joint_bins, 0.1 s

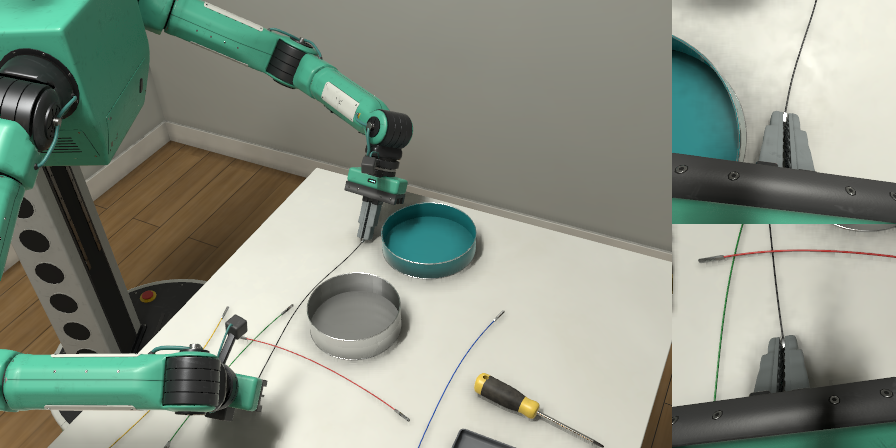R joints -14 58 13 99 -88 84 -79, 434 -493 776, 11 55 -83, 98 -20 1, 4. L joints 58 9 -68 69 -96 77 -64, 596 -100 776, -24 -48 -84, -90 43 1, 4. Torso joints 597. Camera 731 -1185 1706, -13 76 -64, 99 10 -9

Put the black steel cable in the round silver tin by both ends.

128 128 128 128 128 128 128 0 128 128 128 129 128 128 129 0 128
